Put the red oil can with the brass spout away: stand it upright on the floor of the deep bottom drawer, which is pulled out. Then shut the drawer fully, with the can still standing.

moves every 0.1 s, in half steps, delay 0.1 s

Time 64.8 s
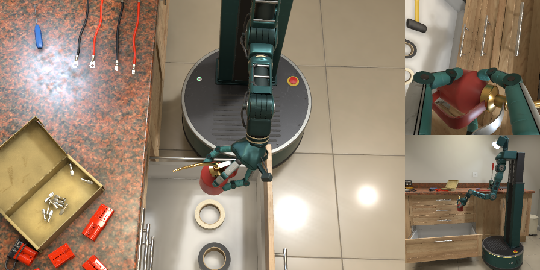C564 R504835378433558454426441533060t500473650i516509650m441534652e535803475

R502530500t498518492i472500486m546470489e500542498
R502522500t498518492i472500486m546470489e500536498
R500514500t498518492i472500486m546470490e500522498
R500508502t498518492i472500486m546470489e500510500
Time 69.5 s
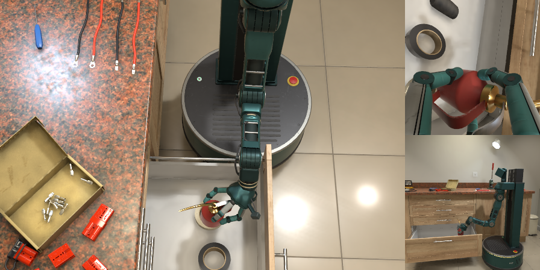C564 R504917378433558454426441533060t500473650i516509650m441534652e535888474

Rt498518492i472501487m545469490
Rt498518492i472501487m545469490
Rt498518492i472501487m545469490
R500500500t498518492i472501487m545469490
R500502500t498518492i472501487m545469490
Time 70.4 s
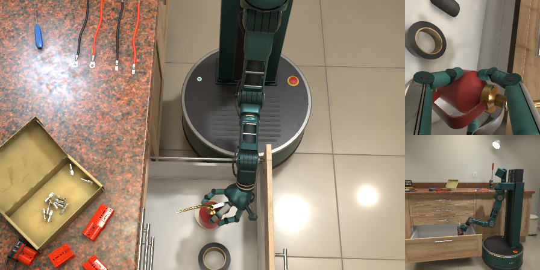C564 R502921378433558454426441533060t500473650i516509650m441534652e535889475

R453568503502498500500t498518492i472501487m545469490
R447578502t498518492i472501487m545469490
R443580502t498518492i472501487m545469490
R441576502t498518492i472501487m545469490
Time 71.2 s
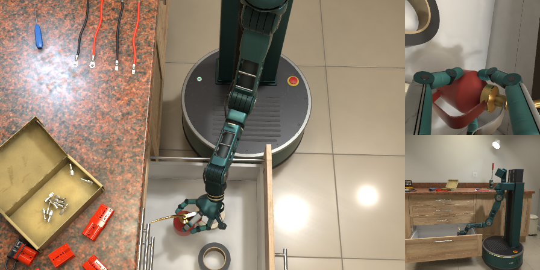C564 R477950379433558453426441533060t500473650i516509650m441534652e527887470

R435522503t498518492i472501487m545469490
R439520503500500500500t498518492i472501487m545469490
R451514503t498518492i472501487m545469490
R466510500t498518492i472501487m545469490
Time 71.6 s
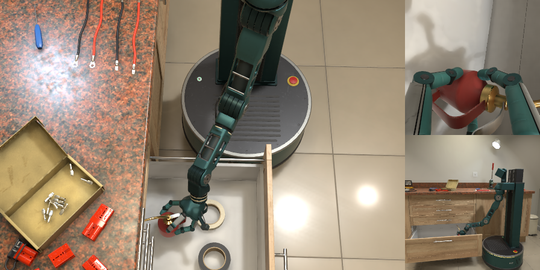C564 R463955379433558453426441533060t500473650i516509650m441534652e520884465

R484504500t498518492i472501487m545469490
Rt498518492i472501487m545469490
Rt498518492i472501487m545469490
Rt498518492i472501487m545469490
R500500500t498518492i472501487m545469490
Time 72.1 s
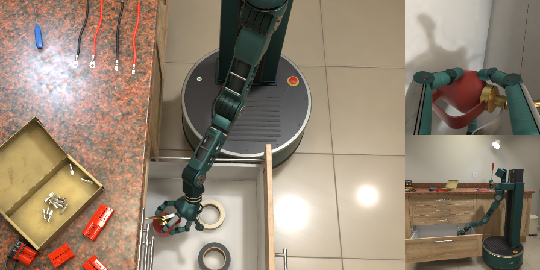C564 R460956379433558453426441533060t500473650i516509650m441534652e516882462

R500504500t498518492i472501487m545469490
R500508500t498518492i472501487m545469490
R500510500t498518492i472501487m545469490
R500508500t498518492i472501487m545469490
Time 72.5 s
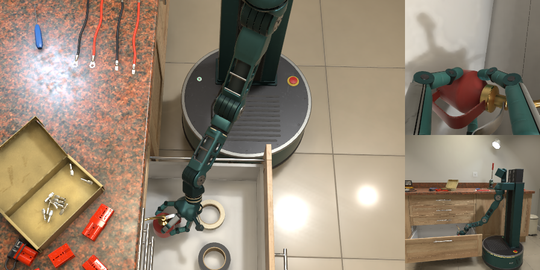C564 R460958379433558453426441533060t500473650i516509650m441534652e516881461

R500508500t498518492i472501487m545469490
R500510500t498518492i472501487m545469490
R500510500t498518492i472501487m545469490
R500510500t498518492i472501487m544469490
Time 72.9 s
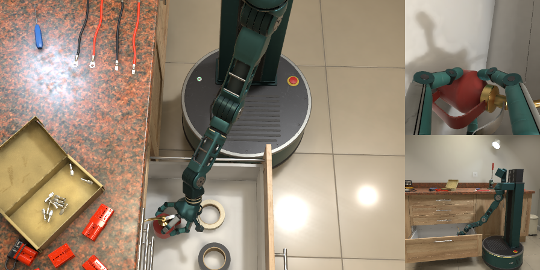C564 R460960379433558453426441533060t500473650i516509650m441534652e515880459

R502514502t498518492i472501487m543470491
R502498502t498517492i472501486m543470491
Rt498517493i472501486m543470491
Rt498517493i472501487m547468489
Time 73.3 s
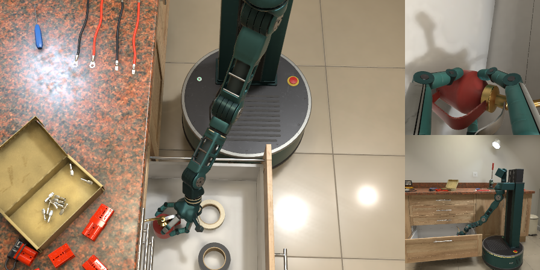C564 R460960379433558453426441532060t500473650i516509650m440534652e514879459

Rt498517493i472501487m546468489
Rt498517493i472501487m546469490
Rt498518493i472501487m545469490
R502500500t499511496i484497493m528481498
R502502500t500502499i497500499m505497501
Rt500499500i501500500m499500500
Rt500498500i501501500m499500500
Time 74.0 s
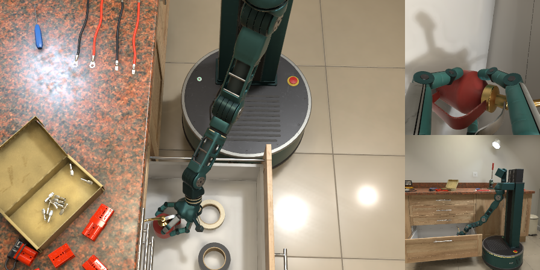C564 R460960379433558453426441533062t500472650i517510651m439535651e514880459

Rt500498500i501501500m499500500
Rt500497500i502501500m500500501
Rt500488501i510506501m496502501
Rt500479502i521512501m491505501
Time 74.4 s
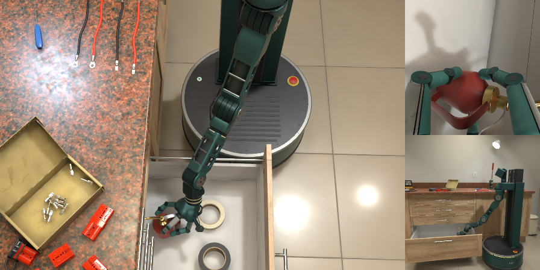C564 R460960379433558453426441533067t500470650i519511651m436537651e514880459

Rt500475502i529517502m490506501
Rt500476501i529517501m494504500
Rt500479500i525514500
Rt500480500i520512499
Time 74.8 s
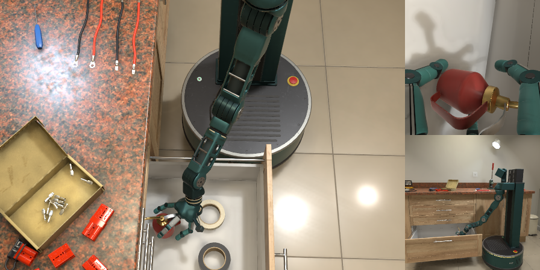C564 R460960379433558453426441532117t500441653i549528653m426543652e514880459

Rt500483500i518510499m501500500
Rt500488500i513508499
Rt500492500
Ri503502500
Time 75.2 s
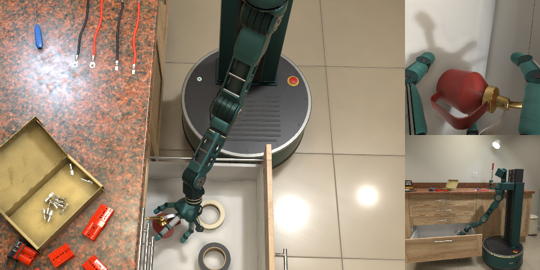C564 R460960379433558453426441532146t500420653i570540652m427542652e514880459

hold
hold
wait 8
R504496502
R513488509
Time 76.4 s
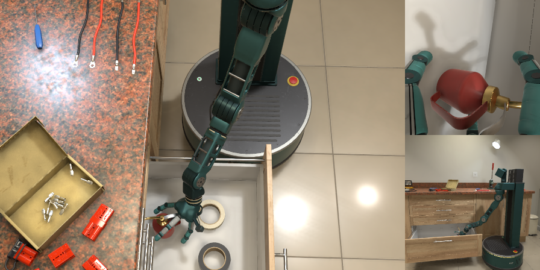C564 R460960379433558453426441532148t500417653i572541652m427542652e514880459

R524478517
R535468526
R543460531
R547450533
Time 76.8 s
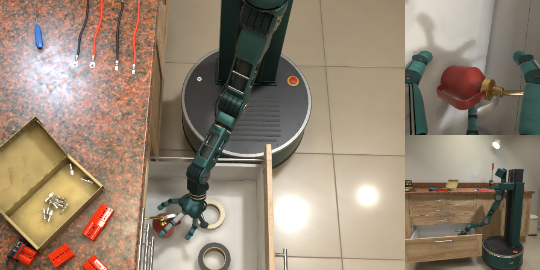C564 R465956383433558453426441532148t500417653i572541652m427542652e521885468

R547442533m501499500
R543438533
R537442528
R528456519
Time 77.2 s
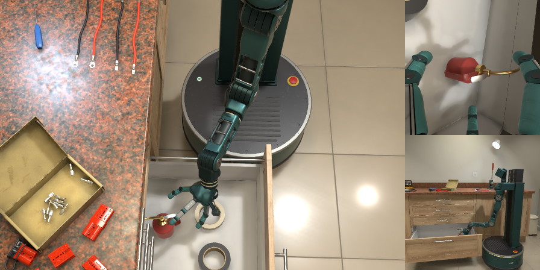C564 R475944390434558453426441532148t500417653i572541652m428541652e530890481

R519472512
R508488505
hold
hold
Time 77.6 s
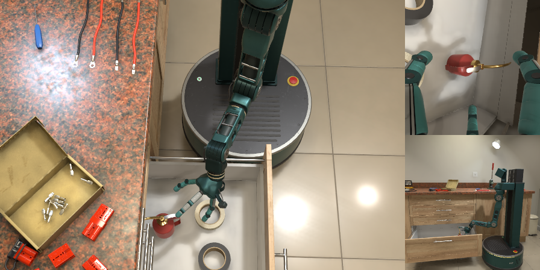C564 R480937393433558453426441532148t500417653i572541652m428541652e532891486

hold
R512486497t500502500i498499500m502499500
R525468497t500507500i493496500m507496500
R543448493t500512500i490494500m511494500
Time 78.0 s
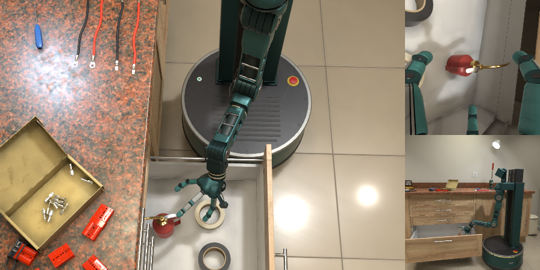C564 R481935392433558453426441533146t500419653i570541653m430541652e532891486

R555432490t500511500i490494500m510494500
R564420489498498500500t500508500i490494500m510494500
R568416489t500505500i490494500m510494500
R570418487t500504500i490494500m511494500
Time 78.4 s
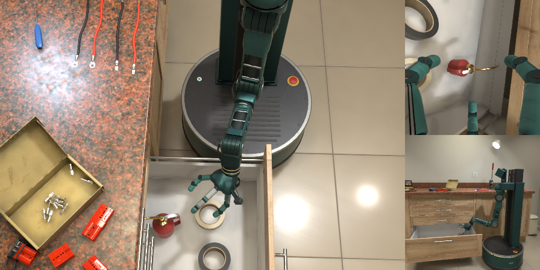C564 R493920391434558452426441532118t500432653i558533653m442533652e534891486

R572420486t500505500i490494500m510494500
R578426484t500507500i490494500m510494500
R582432483t500509500i490494500m511494500
R589442481500498500500t500509500i490494500m510494500
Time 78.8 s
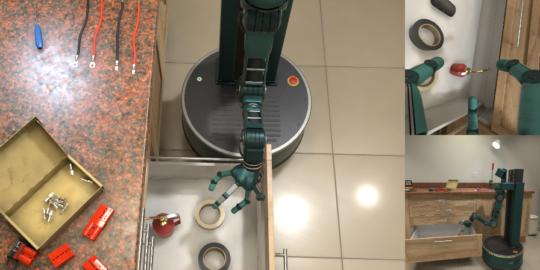C564 R510903388434558452426441532095t500438653i546526653m455526652e536890481

R594452482t500509500i490494500m510494500
R601466479t500509500i490494500m510494500
R605480477t500509500i489494500m510494500
R607494477498498500500t500512500i489494500m510494500
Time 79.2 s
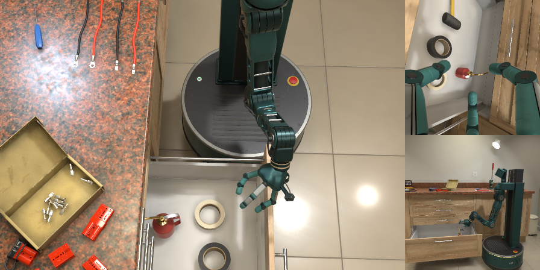C564 R531894383434557452426441532069t500450653i534520653m466519653e542888471

R607504477t500512500i489494500m510494500
R605516477t500513500i489494500m511494500
R601526477t500513500i489494500m511494500
R593540478500498498500t500513500i489494500m511494500
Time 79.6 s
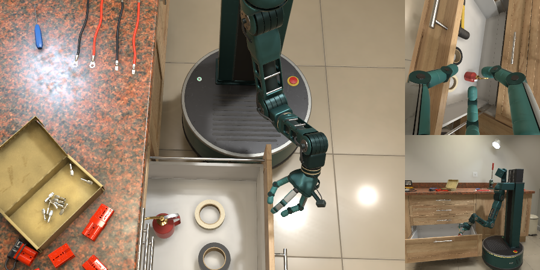C564 R553896378434557451426441532040t500465653i522513653m478513653e551884465

R581554481t500513500i489494500m511494500
R552574488t500513499i495497499m505497499
R521590492498498498500t500513499i495497499m505497499
R490590497t500504498i494497497m506497497
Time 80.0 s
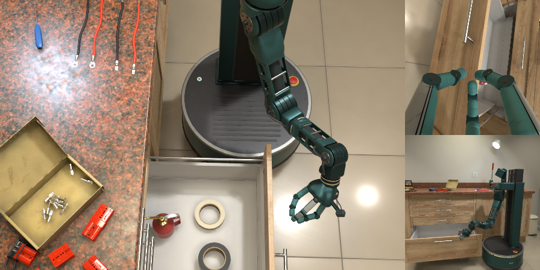C564 R568909374434557451425442532014t500481653i511507653m489507652e558882462

R466578500t500511494i482490490m518490490
R449550503t500503501i500500501m500500501
R443524504500498500500t500501502
R449506503t500499503i503502502
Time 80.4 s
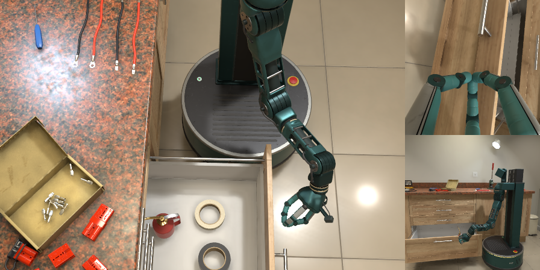C564 R561923374435557450425442532002t500489651i507504651m493504651e554884466

R458500501t500505497i491495495m508495495
R460500502t500502500i501500500m499500500
R454500501
R432500501m495503503
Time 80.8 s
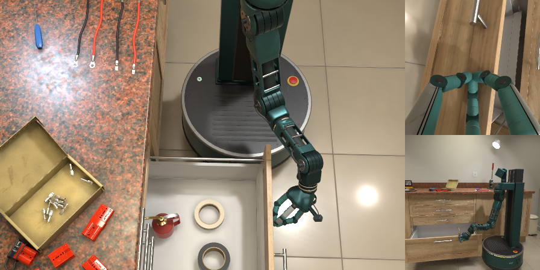C564 R553923375436558449424443531000t500490652i508504652m495503650e550886469

R415500501m494503503
R403500502m493504503
R395500503m493504504
R393500502m492505504
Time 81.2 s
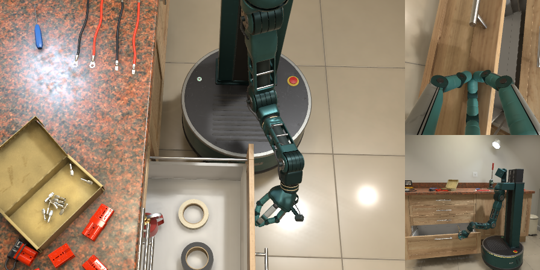C564 R537923376436557449424443531001t500489653i509505652m494503650e544888473

R395500503
R395500503m491505504
R395500503
R393500504m490506505
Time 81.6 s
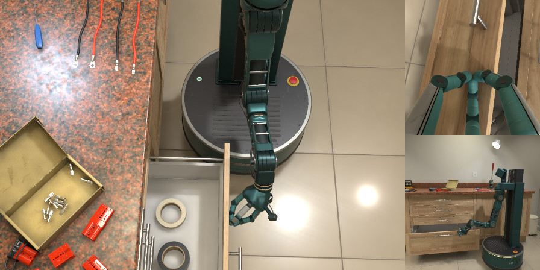C564 R516923376436557449424443531002t500489652i509505652m494504651e538889476

R393500504
R393500504m489506505
R393500504m488507505
R393500504
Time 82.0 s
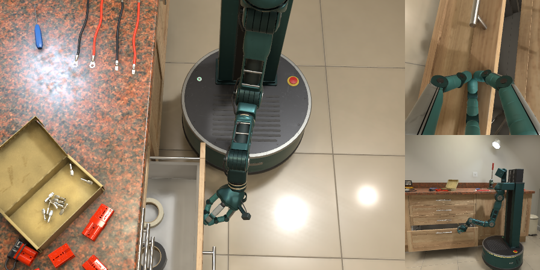C564 R495923377436557449424443531003t500489652i509505652m494504651e533889476

R395500505m487507506
R403500504m487508506
R413500505m486508506
R425500504
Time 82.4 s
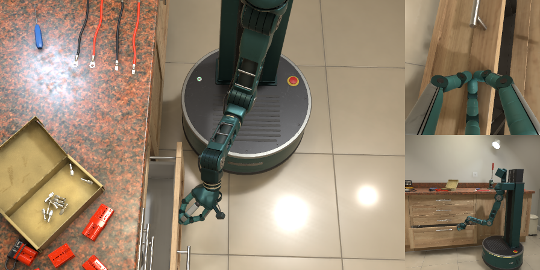C564 R475923378436557449424443531003t500490652i509505652m493504652e527888473

R435500505m487508505
R441500504
R443502504
R451500503m487508505
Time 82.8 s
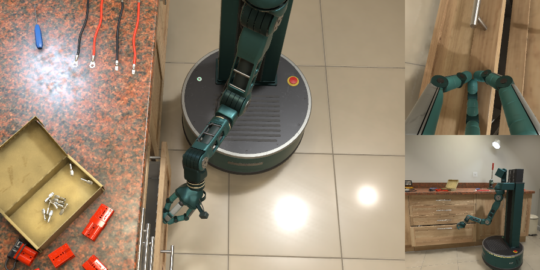C564 R463923378436557449424443531004t500490652i509505652m492505652e521886469

R461500504
hold
R490500503m488507505
hold
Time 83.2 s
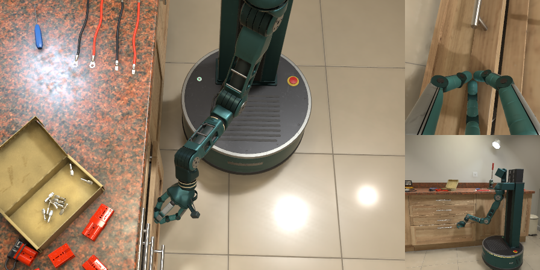C564 R457923378435557449425442531007t500490652i509505652m488507654e518884468

Rm491505504
R494502501m492505504
R490502501m493504504
R486502500m493504503
R482500500m493504503
R480500498
R480500498
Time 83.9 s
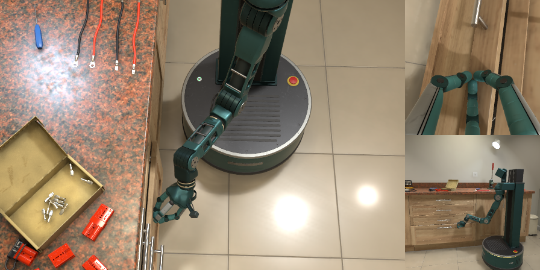C564 R456923379435557449424442531006t500490652i509505652m490506653e517884468

R480500498m493504503
R482500500
R484500500m495503502
R488500501m501500500
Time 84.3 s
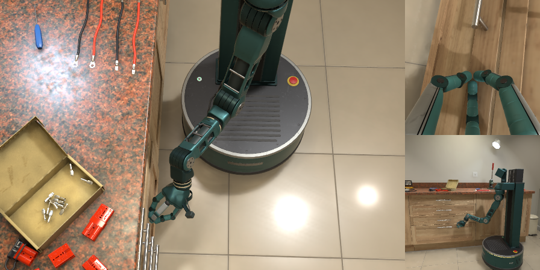C564 R452923379435557450425442532009t500490652i509505652m485508655e515883467

R488500501m504498498
R484498498m504498498
R482498498m502499499
R484496498
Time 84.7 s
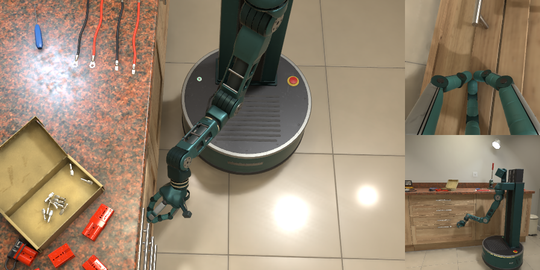C564 R450923379435557450424442531005t500490652i509505652m491505652e514883466

R482496498
R478496498
R500500500500500500500m495503503
hold
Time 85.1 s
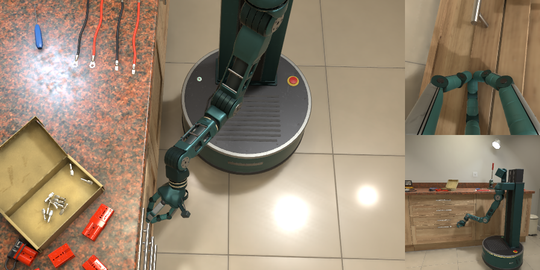C564 R450924379436558449424443531002t500490652i509505652m494503651e513882466

Rm494503503
Rm494503503
hold
R496500500m493504503
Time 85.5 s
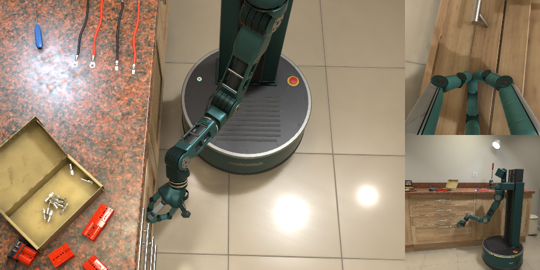C564 R450924379436558450424443531003t500490652i509505652m493504651e514883466

R500500500t500497500i502501500m490506503
R514500500t500492500i507504500m484509503
R532500499t500486500i512507500m478513502
R553498498t500483500i515509500m476514500
R565494497t500482500i516509500m486508499
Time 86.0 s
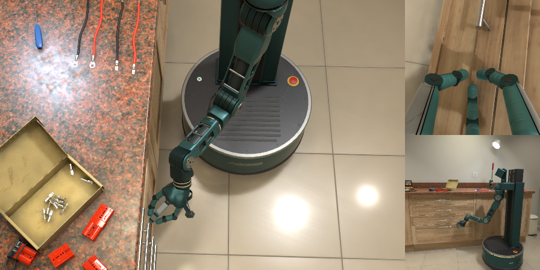C564 R454924379436558450424443531028t500479652i517510652m477513654e516883467

R569492497t500482500i517510500m490506499
R567488497t500482500i517510500m491505499
R566486499t500482500i517510500m488507500
R564482499t500482500i516509500m485508500
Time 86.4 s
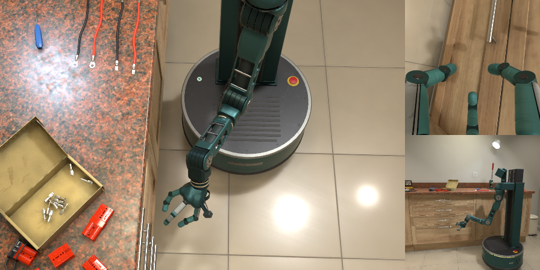C564 R469921379436558450424443531069t500457653i536521652m463522653e523886470

R565482497t500482500i516509500m484509500
R563482497t500482500i516509500m484509500
R555484498t500482500i517510500m484509500
R542486499t500482500i517510500m484509500
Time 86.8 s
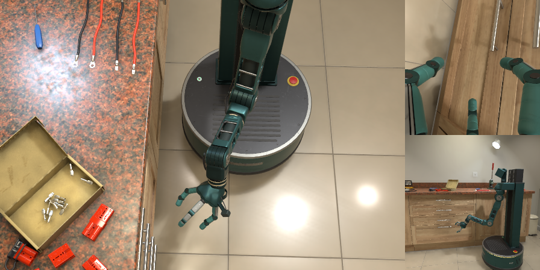C564 R483917378436558450424443531113t500434653i556532653m444532653e528888473

R524494499t500485500i515509500m485508500
Ri509505499m490506499
Rt500495499
Rt500499500
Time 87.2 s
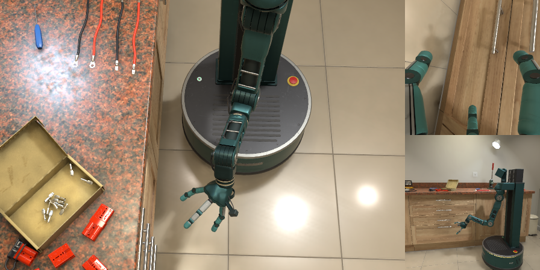C564 R487916378436558450424443531148t500417653i573542653m427542653e530888474

hold
R500498500
hold
hold
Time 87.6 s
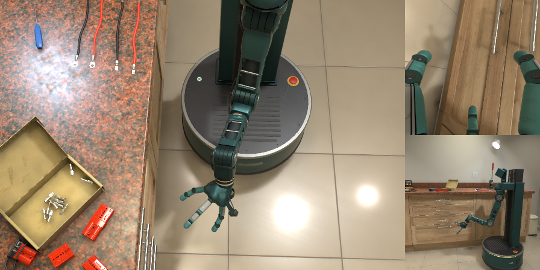C564 R487916378436558450424443531148t500416653i573542652m427542652e530888474

hold
hold
hold
hold
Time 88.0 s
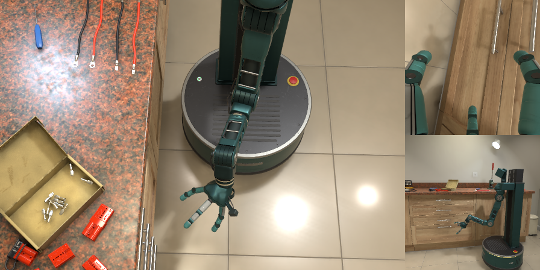C564 R487916378436558450424443531148t500416653i573542652m427542652e530888474

hold
hold
hold
hold
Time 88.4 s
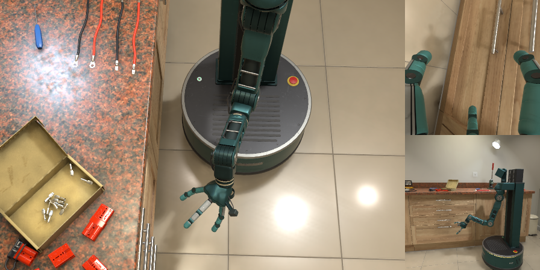C564 R487916378436558450424443531148t500416653i573542652m427542652e530888474

done
